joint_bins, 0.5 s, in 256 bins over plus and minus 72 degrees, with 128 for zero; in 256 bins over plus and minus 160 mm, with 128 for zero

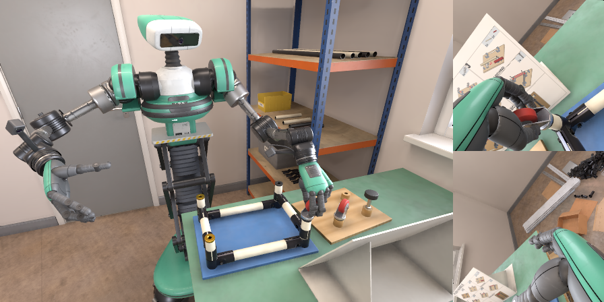R joints 42 63 -37 93 -76 36 -108, 594 -239 1195, 26 96 -13, 84 -29 -46, 96, tips 15 -12 123, 21 106 124, 4 106 125, -13 107 122, -28 104 102. L joints 37 27 -15 79 27 -71 -1, 621 308 1014, 5 10 -99, -99 13 -4, 22, tips 15 -28 124, 24 -64 124, 6 -64 124, -10 -43 56, -22 -42 51. Torso joints 388. Base. Camera 1095 -72 1477, -87 23 -42, 28 96 -4

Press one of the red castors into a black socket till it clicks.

128 128 128 128 128 128 128 255 128 128 128 128 128 128 128 128 128 128 128 128 128 128 128 129 128 128 128 128 127 128 72 126 154 136 129 118 131 129 119 131 128 128 128 128 128 128 128 128 128 128
